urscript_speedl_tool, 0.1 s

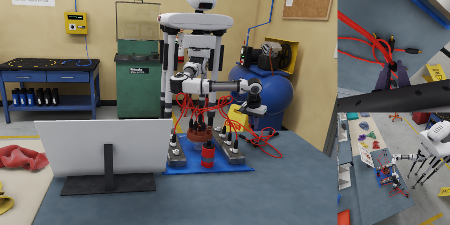R 448 509 1274, 16 97 18, -77 1 64, 15. Base. Camera 605, 1 33 94, 100 -4 0

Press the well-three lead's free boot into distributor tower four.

speedl(in_tool([0.061, 0.266, -0.060, -0.05, 0.80, -0.85]), a=5)
rq_move(254)
set_base([0.000, 0.000, 0.00])
